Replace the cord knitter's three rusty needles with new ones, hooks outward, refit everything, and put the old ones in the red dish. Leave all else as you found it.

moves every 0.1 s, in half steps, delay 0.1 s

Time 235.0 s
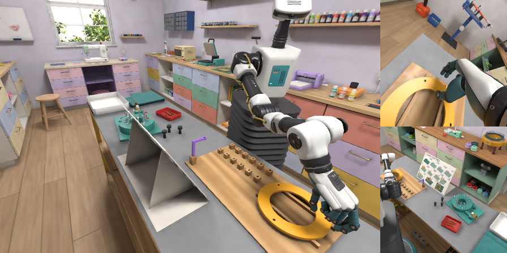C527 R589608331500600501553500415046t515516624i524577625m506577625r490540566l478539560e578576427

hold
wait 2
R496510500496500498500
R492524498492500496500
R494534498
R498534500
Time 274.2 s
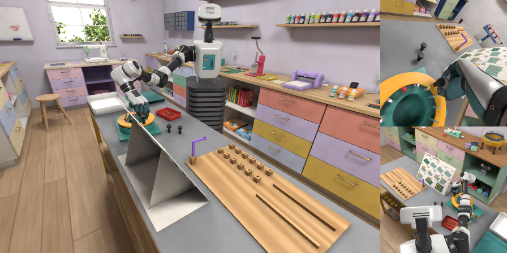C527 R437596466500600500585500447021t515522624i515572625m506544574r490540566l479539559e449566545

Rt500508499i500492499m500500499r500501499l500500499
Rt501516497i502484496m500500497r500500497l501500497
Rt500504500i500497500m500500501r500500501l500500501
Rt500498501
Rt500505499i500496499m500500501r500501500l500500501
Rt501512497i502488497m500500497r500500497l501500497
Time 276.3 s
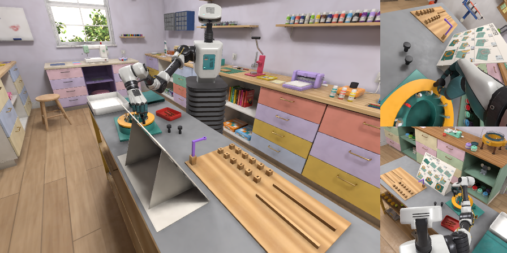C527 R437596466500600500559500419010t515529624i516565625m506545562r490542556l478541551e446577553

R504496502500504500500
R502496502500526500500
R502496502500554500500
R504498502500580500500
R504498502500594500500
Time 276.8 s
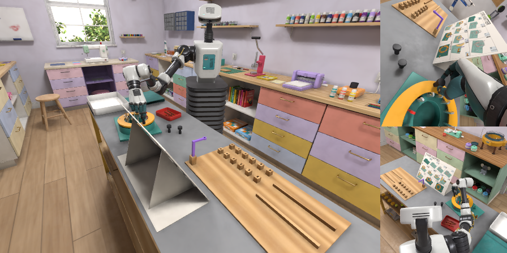C527 R437596466500600500518500402010t515529624i517564625m506545562r490542556l478541551e447584557

R504496502500592500500
R504496502500578500500
R502496502500546502500t505515496r500501499
R502496502500518502500
hold
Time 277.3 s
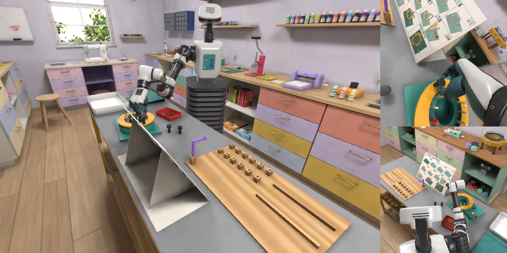C527 R437596466500600500472500404010t515529624i516564625m506545562r490543556l478541551e457589556

hold
R504496500500520500500
R504496500500542500500
R504496500500552500500
R504496500500550500500
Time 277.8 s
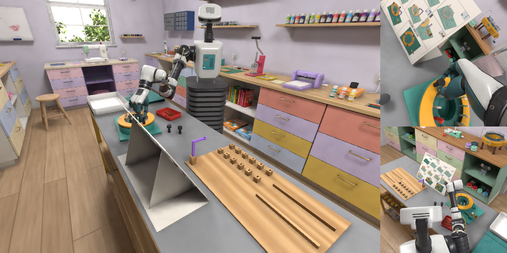C527 R437596466500600500450500414010t516529624i516564625m506545562r490543556l478541551e463590554

R504496502500530500500
R504496502500512502500
R502496500
R502496500500500500500
hold
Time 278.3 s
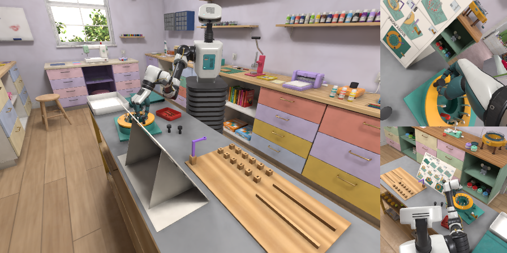C527 R437596466500600500438500421010t515529624i516564625m506545562r490543556l478541551e467589552

hold
R502496500500526500500
R502496500500556500500
R504496500500582500500
R504496500500596500500
R502496500500594502500
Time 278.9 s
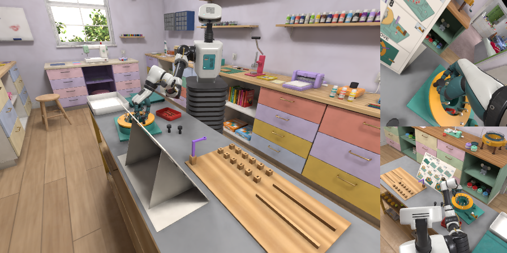C527 R437596466501600500407501464010t515529624i516564625m506545562r490543556l478541551e475584546

R502496500500578502500
R502496500500546502500t505516495i501487496
R502496500500518500500
hold
hold
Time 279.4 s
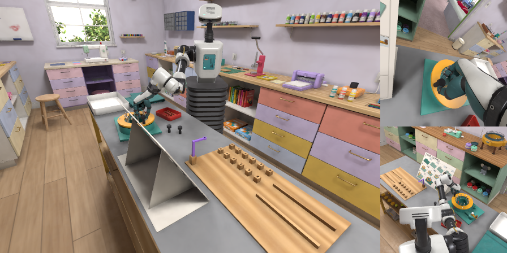C527 R438596466500600500400500500010t515529624i515564625m506545562r490543556l478541551e479575540

Rt504512497i501490497
Rt501504499i500497499
Rt500499500i500501500
Rt500497500i500503500
Rt500495500i500505500
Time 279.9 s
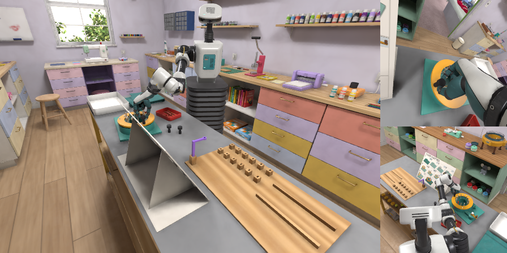C527 R438596466500600500400500500013t515527624i515567625m506545562r490543556l478541551e479575540

Rt500494500i500506500m500499505r500498504l500500503
Ri500504500m500499506r500499503l500499503
Rm500500506r500498507l501498506
R502496504500496500500m500500506r500499504
R502496504500476500500m500500506l500500503
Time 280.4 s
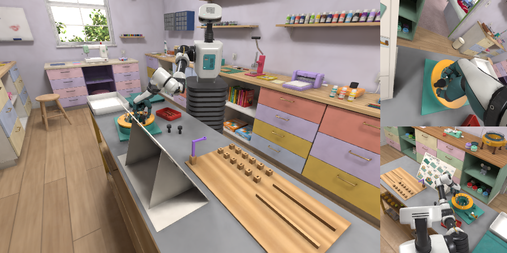C527 R438596465500600500400500500021t515522624i515572625m506544569r490541561l479540556e479576540

R502496504500452500500m500500502r500500502l500500502
R502498504500428500500m500500502r500500502l500500502
R502496504500412500500r500500502
R502496502498404500500m500500502r500500502
R500496502498402500500r500500502
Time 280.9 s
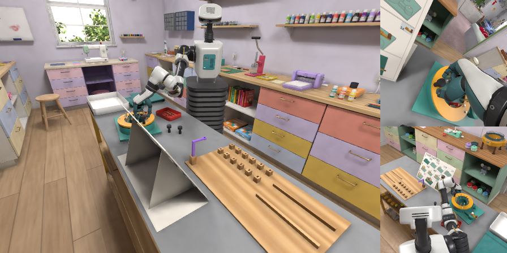C527 R438596466500600500417500445021t515521624i515572625m506543573r490540564l478539559e471588550

R500496502500402500500
R502496502500402500500
R502496502500402500500
R502496502500402498500
R502494502500402498500
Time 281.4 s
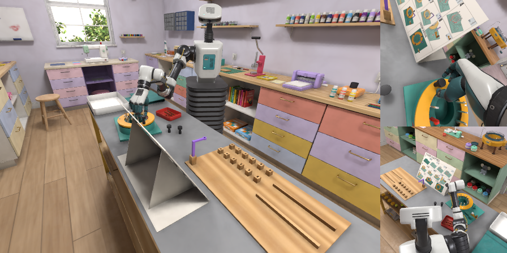C527 R438597466499600501501501400021t515521624i515572625m506544574r490540566l479539559e452587557

R502494502500404498500
R500494502500402498500
R500494502500406496500
R502494502500418496500
R504494502498438498500t500505500i500496500
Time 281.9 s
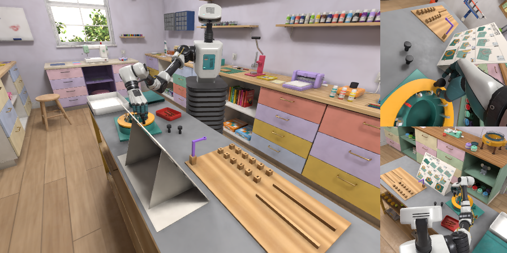C527 R437596466500600501571501430021t515521624i515572625m506544574r490540566l479539559e447571549

R504494504498464500500i500491500
hold
Rt500504500i500496500
Ri500501500
Rt500504500
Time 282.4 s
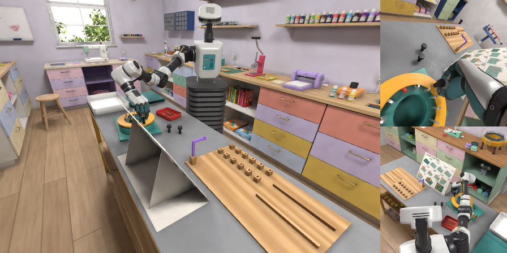C527 R438596466500600500585500447012t515528624i515567625m506544574r490540566l479539559e449567546

R502496502t501504499i501494499m500500499r500500499
Rt501510497i502487497m500500497r500500497l500500498
Rt502515495i503482495l501500497
Rt501516495i502484495m500500497r500500497
R502496504t501517495i502484495m500500497r500500497l501501498
Rm500500497r500500497l500500498
Rm500500497r500500497l500500498
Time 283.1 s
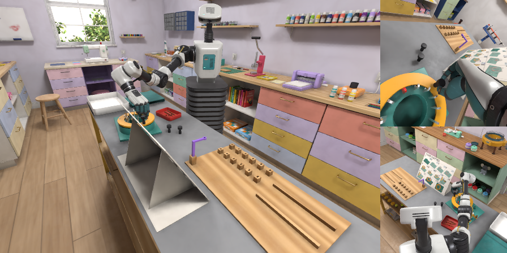C527 R438596466500600500585500447010t515528624i515564625m507544569r490540561l479540555e449566545

R502496504500504500500m500500497r500500497l500500498
R500496504500526500500
R500496504500554500500m500500497r500501497l500501498
R500496504500578502500
R502496504500592500500t503516496m500500497l500501498
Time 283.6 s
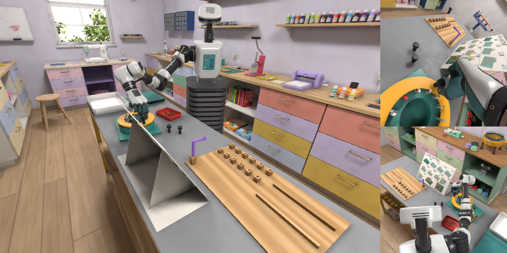C527 R438596466500600500562500421010t514529624i516564625m507544565r490541557l479541552e446576553

R502496504500592500500
R502496502500580500500m500501498r499501499l500501499
R502496502500550500500
hold
hold
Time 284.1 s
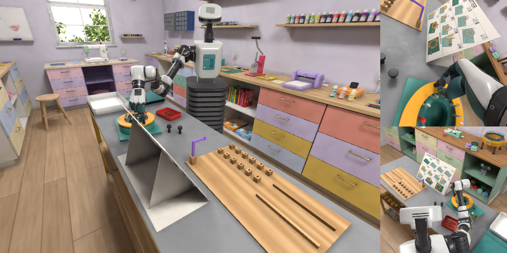C527 R438596466500600500510500401010t513529624i516564625m507545562r490542556l478542551e449586558

Rt506515496r500501500
R500496504500502500500
R500496504500520500500
R500496504500540502500
R502496504500550502500
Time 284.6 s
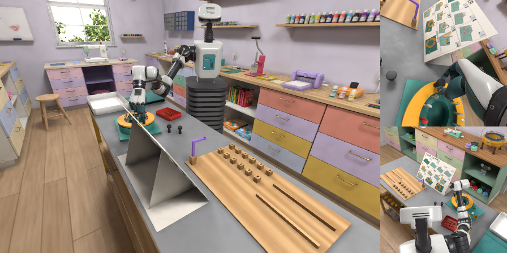C527 R438596466500600500496500400010t513529624i516564625m507545562r490543556l478542551e452588558

R502496502500550500500
R502496502500534500500
Rt507515496
Rt509516496
hold
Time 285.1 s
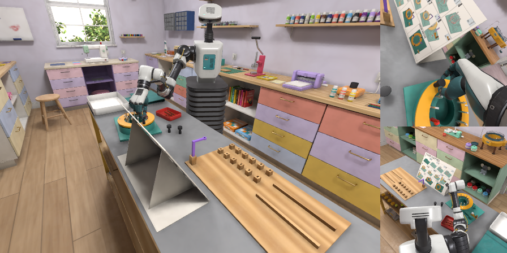C527 R438596466500600499473499404010t512529624i516564625m507545562r490543556l478542551e457590556

Rt507513496i501487496
R502496504t502505499i500495499
Rt499499500i500501500
Rt499497500i500503500
Rt500495500i500504500
Rt502493500i500507500m500499505r500499504l500500502
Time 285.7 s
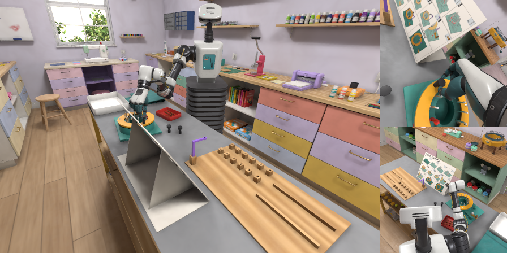C527 R438596466500600500473500404014t512527624i516567626m507545562r490543556l478542551e457590556

Ri499506500m500498507l501498505
Rt502497500i499503500m500498508r500497505l500499503
Rt502499500m500500506r500499505l501498505
Rm499501505r500499505
Rr500501503l501499504
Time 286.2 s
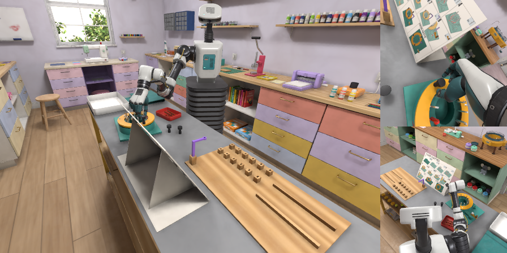C527 R438596466500600500473500404022t514521624i515573626m507543572r490540563l478540556e457590556

Rr500500502l500500502
Rm500500501
R502494502
R504476502
R510456504
R546458506500490500500
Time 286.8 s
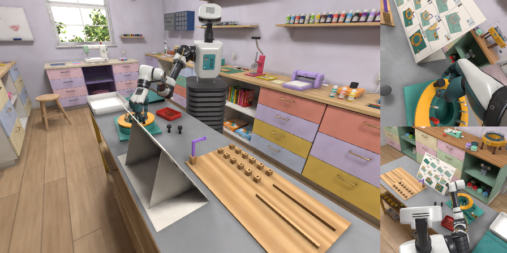C527 R438594466500600500473500404022t515521624i515573626m506543574r490540566l478539559e458588555

R588474512500480500500
R614488514500474500500
R624494516502474500500
R626498516502472500500
R622502514500472500500
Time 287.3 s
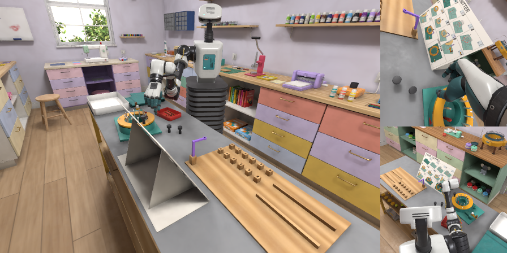C527 R463589469500600500491500400022t515521624i515573626m506543574r490540566l478539559e476592552

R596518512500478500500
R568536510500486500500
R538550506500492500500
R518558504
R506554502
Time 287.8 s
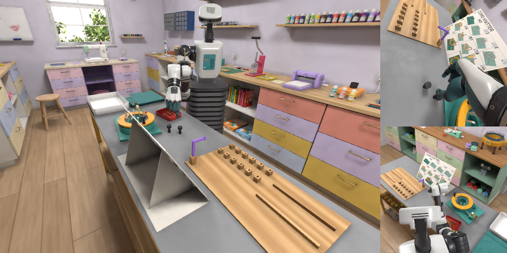C527 R482598471500600500507500400022t515521624i515573626m506543574r490540566l478539559e489598558

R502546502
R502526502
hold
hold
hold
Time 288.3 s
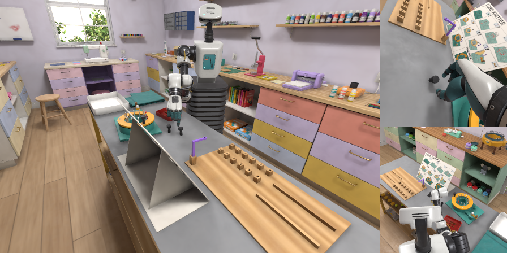C527 R482607471500600500507500400022t515521624i515573626m506543574r490540566l478539559e489601561

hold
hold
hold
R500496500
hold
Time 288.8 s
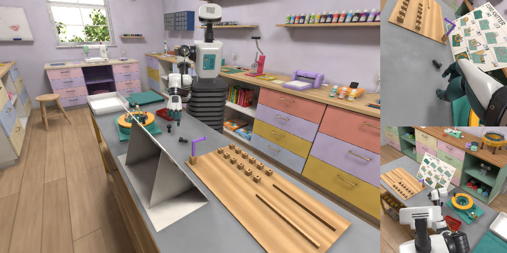C527 R482607471500600500507500400022t515521624i515573626m506543574r490540566l478539559e489601561

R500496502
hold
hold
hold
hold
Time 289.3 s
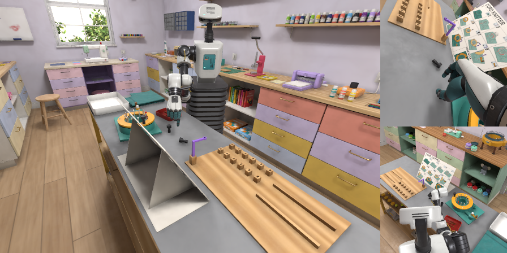C527 R482607471500600500506500400022t515521624i515573626m506543574r490540566l478539559e488601561

hold
R502480496500502494500
R502464486500504486500
R504468462500512470500
R504482440500520452500i500501500
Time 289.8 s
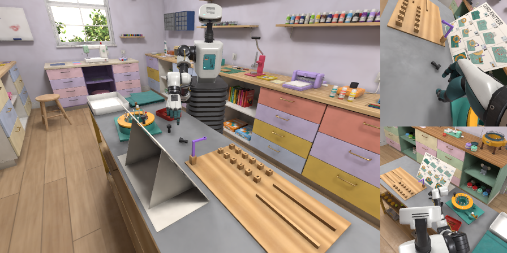C527 R483602467511599500502500400022t515521624i515573626m506543574r490540566l478539559e485597557

R504494430498524442500
R504504432496522442500
R506518442494520450500
R506530456494516462500
R504538476496510478500
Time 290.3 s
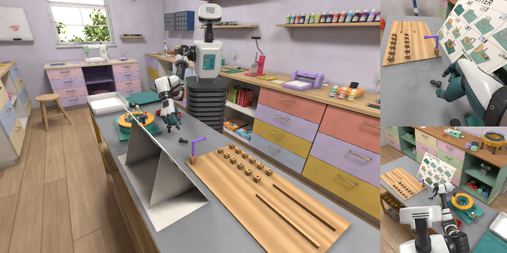C527 R485604451551586493485501401022t515521624i515574626m506543574r490540566l478539559e475592553

R502536492496506490500
R502520500
hold
hold
hold
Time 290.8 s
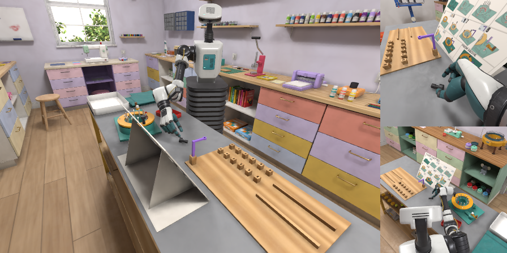C527 R485610448556582489482500402022t515521624i515574626m506543574r490540566l478539559e475594554

hold
R502514502
R502530502
R502532504
R500526502500498500500
R502522502
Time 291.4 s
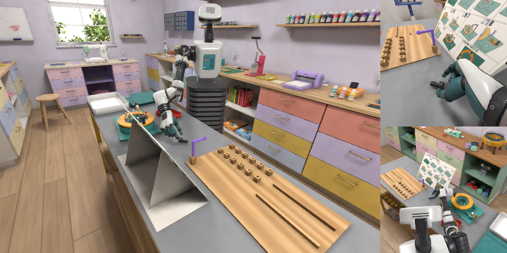C527 R485616448556582490482500402022t515521624i515574626m506543574r490540566l478539559e475595555

R502520502
R502512502
hold
hold
Rt500505500i500493500
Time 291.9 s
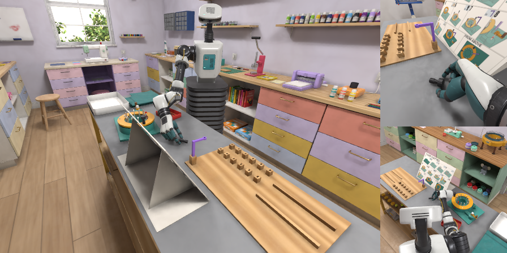C527 R485621448557582490483500402022t515521624i515574626m506543574r490540566l478539559e475596556

Rt500501500i500497499
Rt501507499i501492498m500500499r500500499l500500499
Rt500504500i500495500m500500501r500500501l501500500
Ri499498501m500500501
Ri499499501m500500501r500500501l500500501
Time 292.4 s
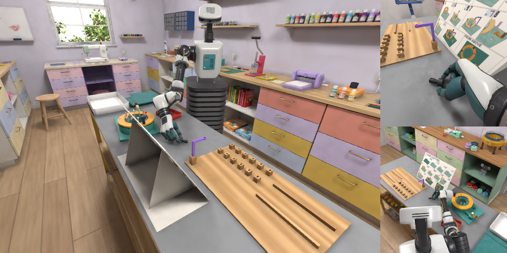C527 R485621448557582490483500402013t515527624i515567626m506543575r490540566l479539559e475596556

Rt500499500i500497500
Rt500505499i501492498m500500499r500500499l500500499
Rt501512497i502487496m500500497r500500497l500500497
Rt501517495i502484494l501500497
Ri502486495m500500497r500500497
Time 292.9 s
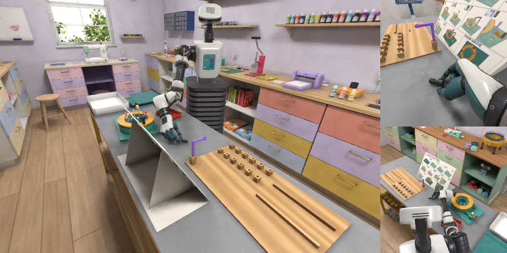C527 R485621448557582490483500402010t515528624i515563625m506544572r490540564l479539557e475596556

Rt502517495i502486495m500500497r500500497l501501498
Rm500500497l501500498
Rm500500497r500500497l500500498
Rm500500497r500500497l500500498
R502492502
R502474502m500500497r500501497l500501498
R502452502
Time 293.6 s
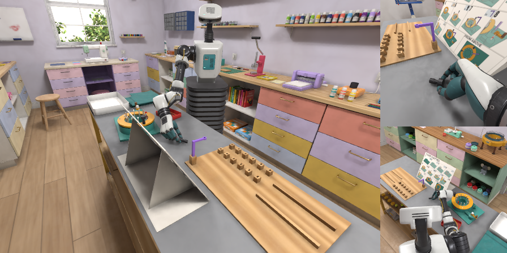C527 R485620448557582490483500402010t515528624i515563625m506544567r490540559l479540553e475595556

R500430502m500500497l500501498
R502416502500500504500
R504418502502494518500m500501498r500501499l500501499
R508432500506488532500
R512450500506482546500
